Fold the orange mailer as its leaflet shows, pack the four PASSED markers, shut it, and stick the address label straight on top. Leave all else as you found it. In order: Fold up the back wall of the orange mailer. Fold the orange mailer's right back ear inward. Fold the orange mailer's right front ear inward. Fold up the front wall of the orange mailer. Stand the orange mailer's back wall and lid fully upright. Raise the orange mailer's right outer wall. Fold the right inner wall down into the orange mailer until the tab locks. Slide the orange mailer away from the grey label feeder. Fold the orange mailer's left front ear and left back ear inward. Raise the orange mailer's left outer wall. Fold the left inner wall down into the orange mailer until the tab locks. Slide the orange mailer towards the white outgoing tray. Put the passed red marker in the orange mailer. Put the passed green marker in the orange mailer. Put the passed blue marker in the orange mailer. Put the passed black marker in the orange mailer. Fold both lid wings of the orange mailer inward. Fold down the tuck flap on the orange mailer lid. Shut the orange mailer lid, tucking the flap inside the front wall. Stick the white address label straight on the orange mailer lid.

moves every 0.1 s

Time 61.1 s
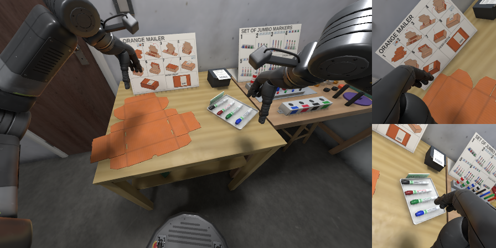C548 R550559324500600500509500600096t515488623i521606624m504606625r487607622l472604602e617536269 L449553358500600500491500400096t515512623i521394624m504394625r487393622l472396602e391545295 E505540

R500499499 L500499499
B495501505
B484505519
B468509538
B455513554
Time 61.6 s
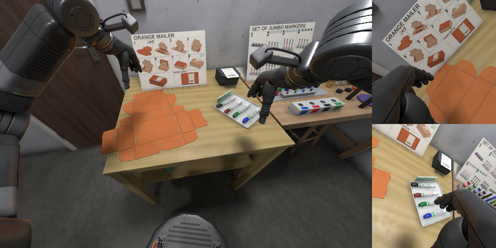C549 R550560322499600499509501600096t515488623i521606624m504606625r487607622l472604602e618536266 L448553357499600499491499400096t515512623i521394624m504394625r487393622l472396602e392544297 E505540

B446515564
B445515566
B449514560
B460511548
B475507530
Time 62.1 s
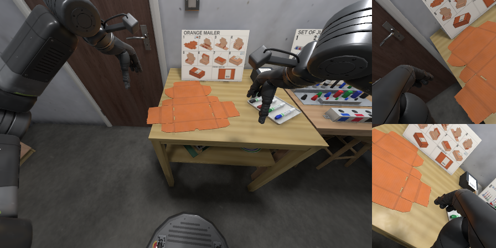C548 R551559324500600500509500600096t515488623i521606624m504606625r487607622l472604602e618537271 L449553359500600500491500400096t515512623i521394624m504394625r487393622l472396602e392545296 E505540

B490502513
hold
hold
hold
hold
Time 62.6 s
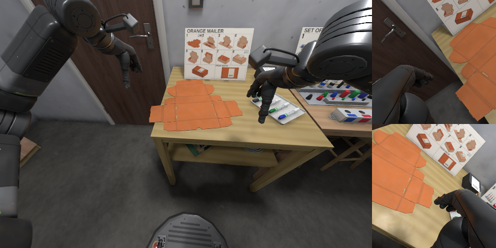C548 R550560324500600499509501600096t515488623i521606624m504606625r487607622l472604602e617536268 L449554358500600499491499400096t515512623i521394624m504394625r487393622l472396602e391545294 E505540

hold
hold
hold
hold
hold
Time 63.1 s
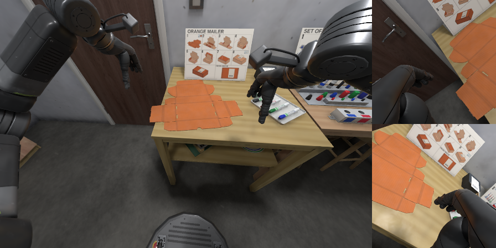C548 R550560324500600500509500600096t515488623i521606624m504606625r487607622l472604602e617536269 L449553358500600500491500400096t515512623i521394624m504394625r487393622l472396602e391545295 E505540

hold
E496499
E477496
E451491
E432488
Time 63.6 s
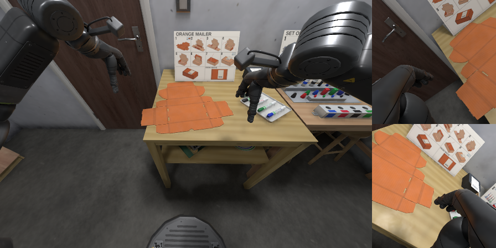C547 R540560328500600500499500600096t515488623i521606624m504606625r487607622l472604602e612537281 L435554352500600500501500400096t515512623i521394624m504394625r487393622l472396602e384545283 E499539

E433488
hold
hold
hold
hold
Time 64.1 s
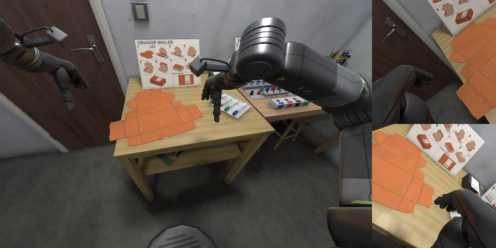C545 R520561334500600500480500598096t515488623i521606624m504606625r487607622l472604602e600538302 L413555337500600500520500402096t515512623i521394624m504394625r487393622l472396602e376546260 E488536

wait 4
R499500499499500501500
R495501498497501504500
R490502498494502508500
R485503497490504512500
R480504496486505516500e497507503
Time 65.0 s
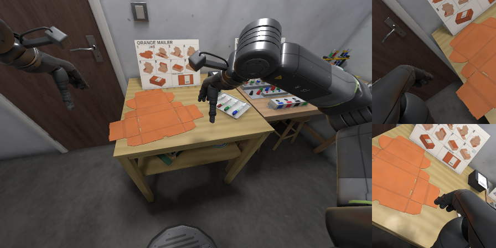C545 R516562333490599492482506598096t515488623i521606624m504606625r487607622l472604602e599539303 L413555337500600500520500402096t515512623i521394624m504394625r487393622l472396602e376546260 E488536

R475503495483507519500e498508503
R471501495479510523500e496510504
R468497495475512527500e496513504
R466493497470515529500e495517505
R464487501465518532500e494518505
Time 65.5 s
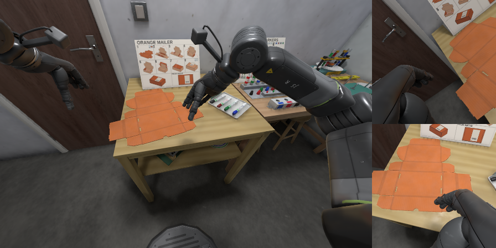C545 R502562331454582466489533594096t515488623i521606624m504606625r487607622l472604602e597545304 L413555337500600500520500402096t515512623i521394624m504394625r487393622l472396602e376546260 E488536

R464480506460521534500e493520505
R468474514455523536500e495521503
R472468525449526537500e494524503
R481465539445527538500e493525503
R492466554439529539500e492528502
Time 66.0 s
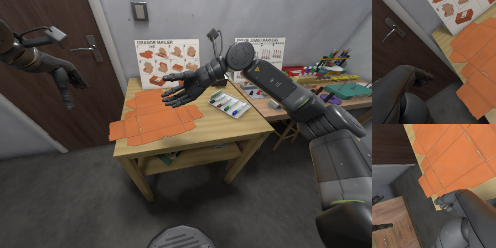C545 R483545340407496463479588543096t515488623i521606624m504606625r487607622l472604602e594555306 L413554337500600500520500402096t515512623i521394624m504394625r487393622l472396602e376546259 E488536

R506472570433530540500e493529500
R519483581430529541500e492530499
R528495585430527543500e491529499
R521502571440523540500e489525500
R505503548453518535500e486518503
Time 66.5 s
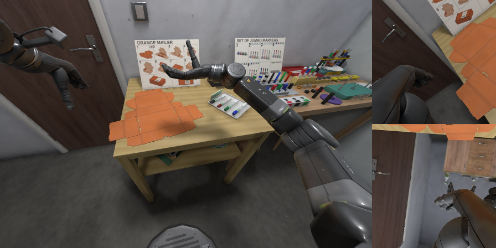C545 R492536381438441551423556471096t515488623i521606624m504606625r487607622l472604602e590569306 L413555337500600500520500402096t515512623i521394624m504394625r487393622l472396602e376546259 E488536

R489505527464515528500e483512505
R482511517468514523500e482509505
R481521513466513519500
R480535509464513515500
R483543507463513512500e481508505
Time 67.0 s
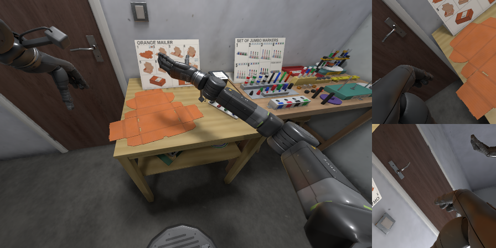C545 R486546394475469592403502475096t515488623i521606624m504606625r487607622l472604602e582573309 L413555337500600500520500402096t515512623i521394624m504394625r487393622l472396602e376546259 E488536

R491545509461515511500e481507505
R507541519459519513500e481502506
R524531529458524516500e483494507
R535526532459527519500e484490507
R537525525459527520500
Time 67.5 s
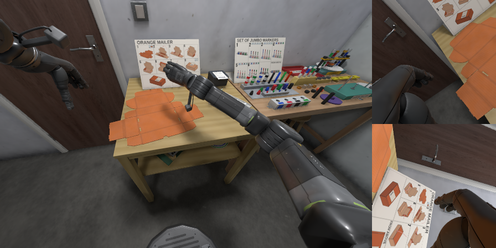C545 R492568405508536593406473519096t515488623i521606624m504606625r487607622l472604602e573573312 L413554337500600500520500402096t515512623i521394624m504394625r487393622l472396602e376546259 E488536

R533524514462526519500
R528524504463525518500
R521523496465523516500e485490506
R516520490467521514500e487488505
R512517485470518512500e488489504
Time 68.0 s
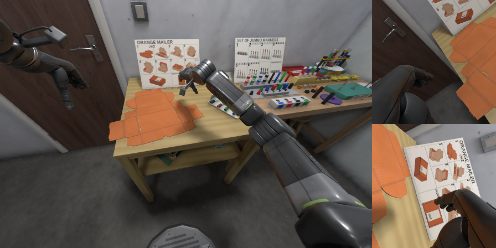C545 R505582405520586547433477571096t515488623i521606624m504606625r487607622l472604602e566568314 L413554337500600500520500402096t515512623i521394624m504394625r487393622l472396602e376546259 E488536

R508513482473516511500e489492503
R505509481476514509500e489493503
R502506482480513507500e488493503
R500502485484511505500e488492503
R498499488487510503500
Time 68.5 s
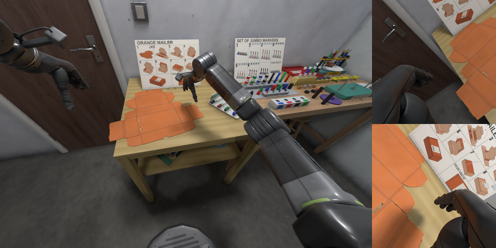C545 R507588395512599506455500589096t515488623i521606624m504606625r487607622l472604602e562565316 L413555337500600500520500402096t515512623i521394624m504394625r487393622l472396602e376546259 E488536

R498498491491508502500
R498497494494506501500
hold
R501498498499501500500
hold
hold
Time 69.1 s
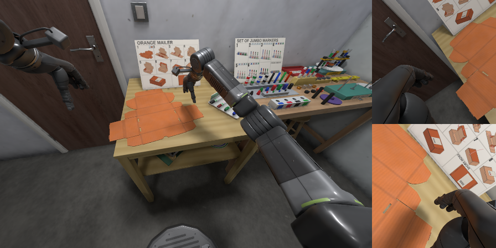C545 R506588393510599495463509592096t515488623i521606624m504606625r487607622l472604602e559563316 L413555337500600500520500402096t515512623i521394624m504394625r487393622l472396602e376546259 E488536

R501499499500500500500
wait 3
R501497499
hold
hold
R501499498
hold
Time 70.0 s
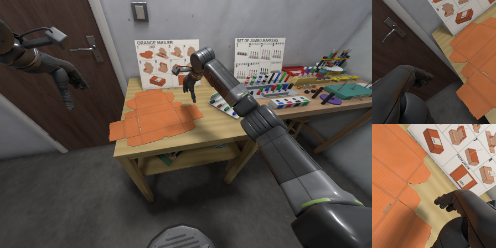C545 R506587392510599495463509592096t515488623i521606624m504606625r487607622l472604602e559563316 L413555337500600500520500402096t515512623i521394624m504394625r487393622l472396602e376546259 E488536

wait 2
Li501500500r500508501l500501501
Li502500500m501500500r500538496l502520507
Li502500500m502500500r502562471l505552498
Lr502552451l507561471
Lr503524452l505539452
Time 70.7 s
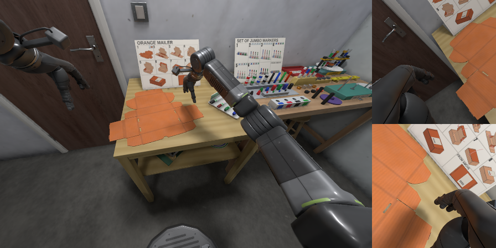C545 R506587392510599495463509592096t515488623i521606624m504606625r487607622l472604602e559563316 L413555337500600500520500402096t515512623i523394624m506394625r489456593l477450598e376546259 E488536

Lr501504474l502512465
Ll500499484
hold
Ll500499497
Ri501500500r500492501l500499501
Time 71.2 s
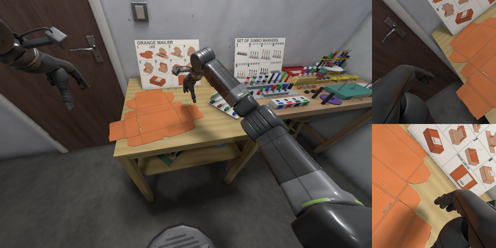C545 R506587392510599495463509592096t515488623i521606624m504606625r487606622l472604602e559563316 L413555337500600500520500402096t515512623i523394624m506394625r490460567l478461560e376546259 E488536

Ri502500500m501500500r500462496l502480507
Ri502500500m502500500r502438471l505448498
Rm502500500r502449450l507439471
Rr503476452l505461452
Rl502488465
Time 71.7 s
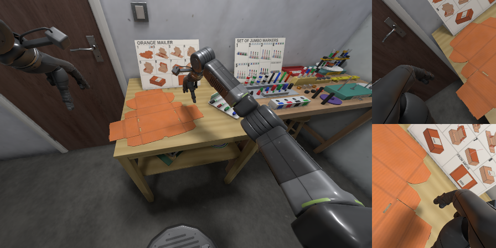C545 R506587392510599495463509592096t515488623i523606624m506606625r490540570l479538569e559563316 L413555337500600500520500402096t515512623i523394624m506394625r490460567l478461560e376546259 E488536

Rr500500492l500501484
Rr500500498
R501507499l500501497 L504512507499498501500
R502522499 L510535520497495501500
R502536499 L515555532495493502500
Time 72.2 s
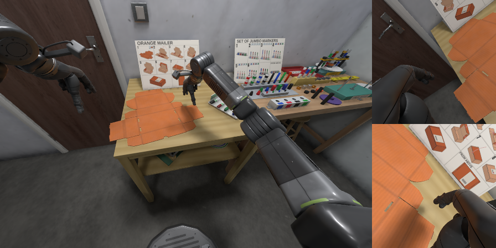C545 R506593393510599495463509592096t515488623i523606624m506606625r490540566l478539560e559565316 L415564342499600497525497403096t515512623i523394624m506394625r490460567l478461560e378548262 E488536

R503541499 L517561537495492502500
R502532498 L517561536496492502500
R502516498 L516560532497492502500e525521524
L513560523498494502500e521521518
L507558513499496501500
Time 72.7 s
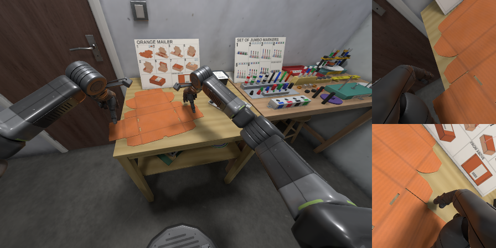C545 R507603392510599495463509592096t515488623i523606624m506606625r490540566l478539560e561572314 L422594357497599489536491407096t515512623i523394624m506394625r490460567l478461560e389559273 E488536

L502545504
L500523500
L500505499
hold
hold
hold
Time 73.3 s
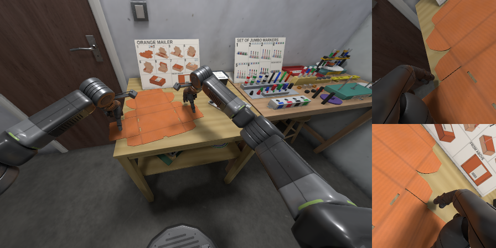C545 R507603392510599495463509592096t515488623i523606624m506606625r490540566l478539560e561572314 L422603358497599490537491408096t515512623i523394624m506394625r490460567l478461560e390565273 E488536

hold
L500497499
hold
hold
hold
R501507499 L501507498
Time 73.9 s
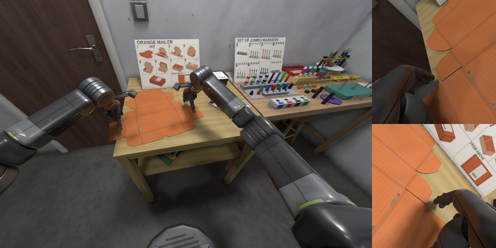C545 R506603392510599495463509592096t515488623i523606624m506606625r490540566l478539560e561572314 L422603358497599490537491408096t515512623i523394624m506394625r490460567l478461560e390564273 E488536

R501515499 L501515498
R501518498499500500500 L501516498
R501513497 L501508498
R502506493499501500500 L502502495
R504506487 L502500492499501500500
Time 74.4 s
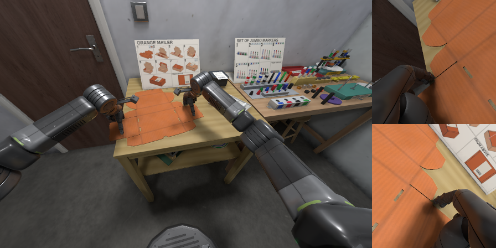C545 R507609391509599495463508593096t515488623i523606624m505610624r490540566l478539560e562575313 L423608357497599490537492407096t515512623i523394624m506394625r490460567l478461560e390567273 E488536

R506505479498502499500 L503500487499502500500
R508505471498503499500m501494502 L504499481500503500500
R511504462498504499500m501491502e526512490 L505499475500504500500
R512504456497505499500i501500500m501490503e528511489 L506499472500505500500
R513504453497505499500m501489503 L506499471499505500500
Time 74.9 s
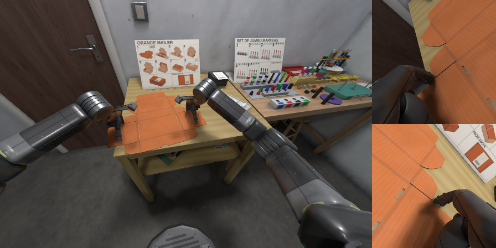C545 R510609375509600495469507595096t515488623i524606624m506611624r490540566l478539560e573580309 L425608346496599490531492405096t515512623i523394624m506393625r490460567l478461560e385568267 E488536

R512504453497505499500m501489503 L506499470499505500500e487499485
R512504454497505499500m501488502 L506499471499505500500e487498485
R512504453496505499500 L507499471500505500500i501500500e488499485
R512505453496505499500m500490502 L507500471500505500500e489501485
R512505455496505499500 L507499472500504500500
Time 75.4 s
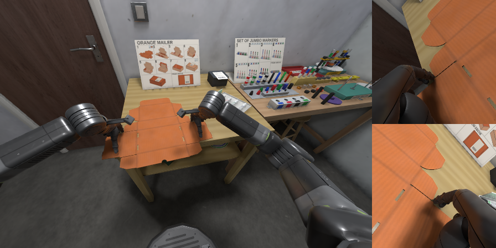C545 R516609354508600495477507597096t515488623i524606624m507607625r490540566l478539560e584585302 L427608332495599491523492403096t515512623i524394624m506393625r490460567l478461560e378568259 E488536

R509505467m499491502 L505499479499503500500
R506505481m499490502 L503499488
R503505491 L501499495
hold
Rm499490502
Li499500500
Rm499490502
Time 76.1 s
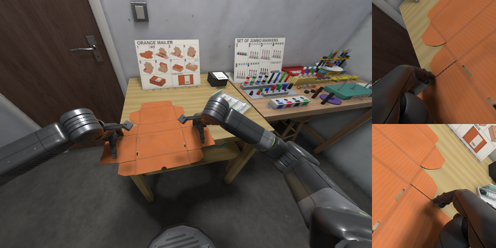C545 R517609348508600494479507597096t515488623i524606624m506607625r490540566l478539560e588587300 L428608328495599490521491403096t515512623i523394624m506393625r490460567l478461560e377568257 E488536

Lm501501500
Rm500489503
L502500500
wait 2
L501500499i501500500
Lm500500501
hold
Rm500489502
R502504497
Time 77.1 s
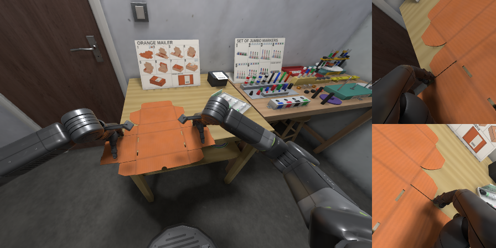C545 R517608348508600495479507597096t515488623i524606624m506607626r490540566l478539560e588587300 L429608328495599490521492403096t515512623i524394624m506394626r490460567l478461560e377569257 E488536

R501494500497500499500 L500497501
R501481504498499500500 L501492503500500500500
R504470509496497507500m500496500 L507482503501502499500
R508467511494495514500m500507498 L516475502501507499500m500500499
R513475513490493523500m500509498 L533481501502516498500
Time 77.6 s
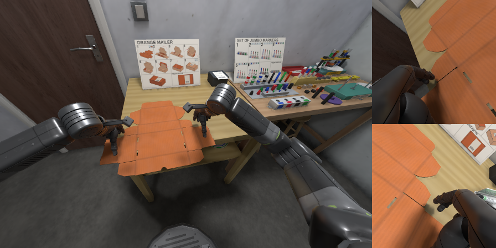C545 R518599350500599490474510596096t515488623i524606624m506599627r490540566l478539560e589583301 L431603329495599491518492402096t515512623i524394624m506394626r490460567l478461560e378567259 E488536

R516484517487491529500m500507499 L550493503503525498500
R518490520485490532500 L559503503503529497500e516506519
R516490521486491532500m500502500 L560505504503530496500e519506520
R512492519484495529500 L559504504503530496500e520507520
R508494517481498524500 L557506503504529496500e522509519
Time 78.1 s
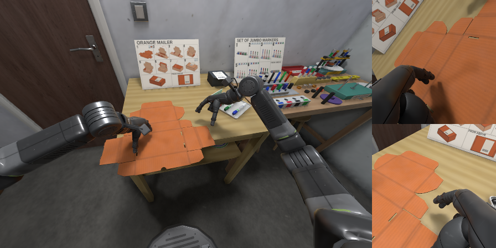C545 R524593359455582464455514588096t515488623i524606624m506606626r490540566l478539560e594586296 L458603331498600497470497405096t515512623i524394624m506394625r490460567l478461560e386569268 E488536

R502497515477503516500 L538513502503520497500
R498498513474507509500 L516521500
R493499511470511502500 L501517498504501500500
R491501510467513497500 L499507496509499502500
R490501510466514495500 L499498496514500503500
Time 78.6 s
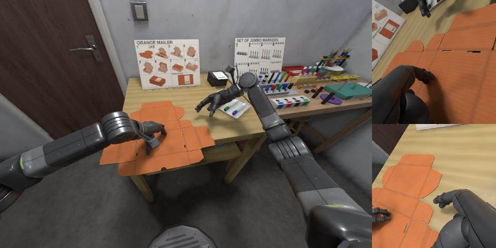C545 R522591365438551440462548579096t515488623i524606624m506607626r490540566l478539560e584582304 L469609331498600506454504411096t515512623i524394624m506394625r490460567l478461560e389574269 E488536

R491502509466514495500 L500497495516500503500
R491502509466514495500 L500498494517500504500
R490503509466513495500 L500499494517500504500
R490502508466513495500 L500499495515500503500
R491502507467513495500 L499500496511499502500
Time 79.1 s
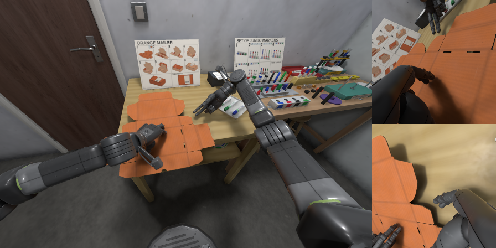C545 R517592370426518435482588544096t515488623i524606624m506607626r490540566l478539560e570572312 L469607330493595532453525415096t515513623i524394624m506394625r490460567l478461560e387578266 E488536

R494501504477509496500 L499500497
R497500501490504498500 Lt501498500
L499500499501500500500
hold
Lt501499501
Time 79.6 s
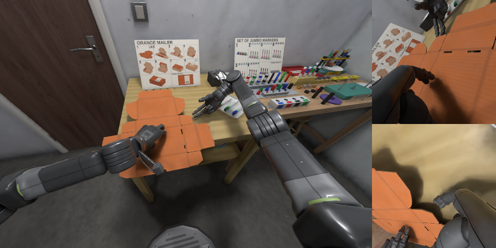C545 R515592371421507439488596526096t515488623i524606624m506607626r490540566l478539560e563567315 L469607330491593536453528416096t515512622i524394624m506394625r490460567l478461560e387579265 E488536

L499501500
hold
R501499497500501500500 L499501499500501499500
R493498494
R472498490
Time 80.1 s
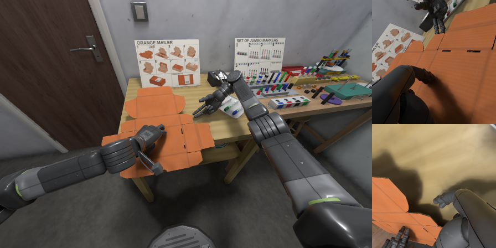C545 R515592371420507440489596526096t515488623i524606624m506607626r490540566l478539560e565569314 L469607330492593536452528417096t516512623i524394624m506394625r490460567l478461560e387579265 E488536

R452497487 L499501499501500500500
R443498485e485516497 Lt501498500
R451496486502500500500
R472491488505500501500
R494490489511500504500 L499501501497500499500
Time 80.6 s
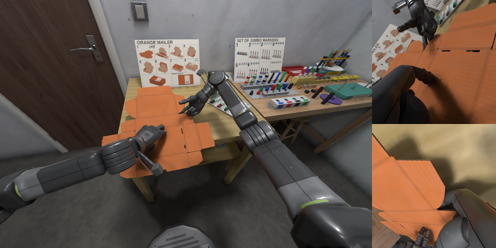C545 R493590365421509440488595529096t515488623i524606624m506607626r490540566l478539560e561577313 L469607330492593537452529417096t516512623i524394624m506394625r490460567l478461560e387579265 E488536

R507496488521498510500 L499502504488500497500t500499501e500488507
R509504486528492514500i499499500 L499504506480500496500m500500501
R510506488530483514500 L498505507476500495500
R509503488530477510500i500498501 L498507505477499496500
R507500486531478504500i501496502 L497512502481499498500t499500500
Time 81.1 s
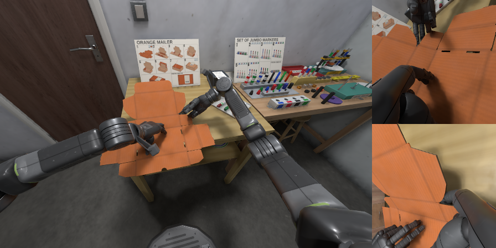C545 R497592359430522432463571560096t515488623i523610622m506607626r490540566l478539560e570587307 L468608331498599510453508412096t516511623i524394624m506394625r490460567l478461560e388573269 E488536

R506499481531483501500i501494502 L498516499485500500500t499501500
R506500478530490501500i501494502m500499500
R505504476529495503500i502495502
R505506476528497504500i501495502
R505507475527498504500 Lm501501502
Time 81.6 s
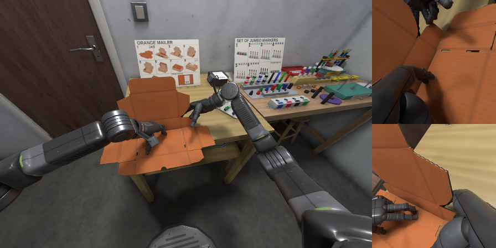C545 R501594350440554441450532580096t515488623i524607624m506606625r490540566l478539560e580594299 L469609332500600502453501412096t515512623i524394624m506393624r490460567l478461560e389573271 E488536

R505507475527498504500i500494502 Lm501501503
R505507478523498504500
R503504487513498502500
Lt501500500
R499500499500500500500 Lt501500500
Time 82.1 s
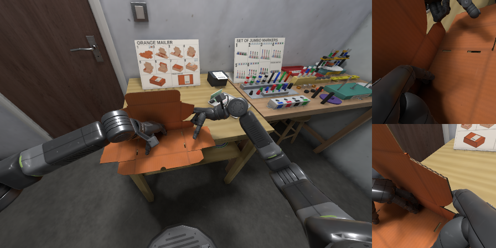C545 R502597343439567459447504585096t515488623i524606624m506607625r490540566l478539560e589601289 L469609332500600502453502412096t515512623i524394624m507393625r490460567l478461560e389573271 E488536

Lm500501502
Lm499501502
R500501499i500494501
R512504504501498502500
R527508510504495504500 Lt501499500
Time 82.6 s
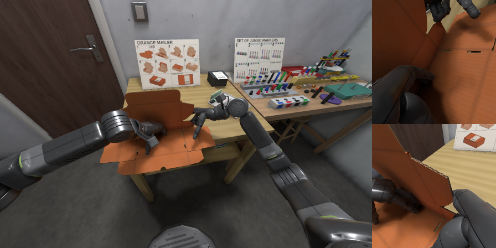C545 R504597343438567459447502585096t515488623i524606624m506606625r490540566l478539560e589601288 L469609332500600502452502412096t515513623i524394624m507393625r490460567l478461560e389573270 E488536

R539510515506494505500i500494502
R540511516507494505500i500492503 Lm498503502
R527504508505494495500i499491503
R509495497503493483500
R498487491502494474500 Lt500501499
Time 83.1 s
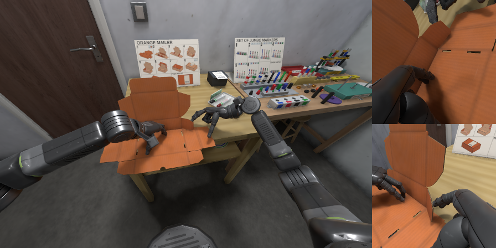C545 R518600348446573459438498578096t515488623i523598626m506606625r490540566l478539560e594598287 L469609332500600502452502412096t515512623i524394624m506393625r490460567l478461560e389573270 E488536

R495487489502494471500 Lt500503498
R487485486502495471500i501499500 Lt500503499
R476484482502495471500i501500500 Lt500500501
R466486484501496476500i501502499 Lt500498502m499503502
R462491492500497484500i501502499
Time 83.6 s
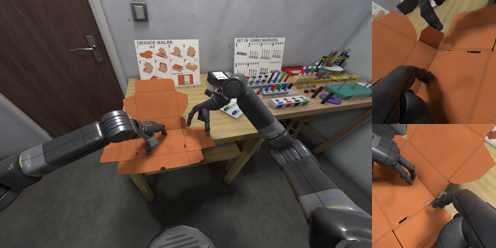C545 R512594340489590459437526573096t515488623i523597627m506606625r490540566l478539560e586584303 L469609332500600502452502412096t515513623i524394624m507393625r490460567l478461560e389573271 E488536

R462500502499498492500i501502499
R465508511 Lm498504502
R473513519
R482512522i500501500 Lt500498500
R500496508505496505500i500505499
